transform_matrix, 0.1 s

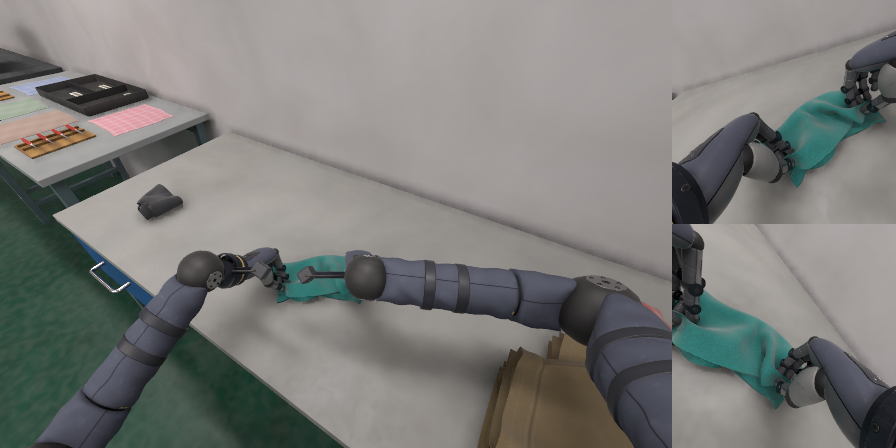R 545 -40 829, 9 -1 -100, 100 -3 9, 3, tips 16 41 122, 21 59 124, 4 60 124, -12 58 122, -28 59 109. L 552 125 831, 3 -35 -94, -97 22 -11, 1, tips 15 -35 125, 22 -53 126, 4 -51 125, -13 -47 122, -28 -49 110. Base. Head 0 42. Camera 134 0 1389, 74 0 -67, 0 -100 0
right matrix: 0.035 0.996 0.085 0.545 0.999 -0.034 -0.008 -0.040 -0.005 0.085 -0.996 0.829; gripper: 0.003; thumb: 0.016 0.041 0.122; index: 0.021 0.059 0.124; middle: 0.004 0.060 0.124; ring: -0.012 0.058 0.122; little: -0.028 0.059 0.109
left matrix: -0.241 -0.970 0.029 0.552 -0.912 0.216 -0.350 0.125 0.333 -0.110 -0.936 0.831; gripper: 0.001; thumb: 0.015 -0.035 0.125; index: 0.022 -0.053 0.126; middle: 0.004 -0.051 0.125; ring: -0.013 -0.047 0.122; little: -0.028 -0.049 0.110
base: 0.000 0.000 0.000
head: 0.000 0.731

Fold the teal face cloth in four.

right matrix: 0.000 0.997 0.072 0.545 1.000 0.001 -0.005 -0.051 -0.005 0.072 -0.997 0.838; gripper: 0.000; thumb: 0.016 0.046 0.120; index: 0.020 0.055 0.123; middle: 0.004 0.058 0.124; ring: -0.012 0.057 0.122; little: -0.028 0.058 0.109
left matrix: -0.241 -0.970 0.029 0.552 -0.911 0.216 -0.350 0.125 0.333 -0.111 -0.936 0.831; gripper: 0.000; thumb: 0.017 -0.053 0.118; index: 0.020 -0.042 0.121; middle: 0.004 -0.047 0.123; little: -0.027 -0.049 0.110
